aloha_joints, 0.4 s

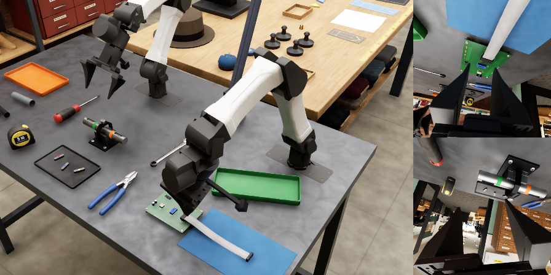R joints 8 -37 136 38 95 -24, 312 -298 994, 69 1 -72, -37 87 -34, 75. L joints 7 25 89 61 62 -71, 438 210 917, 2 -47 -88, 98 17 -7, 40. Camera 965 705 1704, -60 -51 -62, -65 76 0
[0.125, 0.429, 1.556, 1.065, 1.088, -1.235, 0.53, 0.136, -0.649, 2.372, 0.658, 1.653, -0.426, 1.00]

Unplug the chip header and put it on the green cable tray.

[0.130, 0.443, 1.547, 1.060, 1.088, -1.243, 0.53, 0.136, -0.649, 2.372, 0.658, 1.653, -0.426, 1.00]
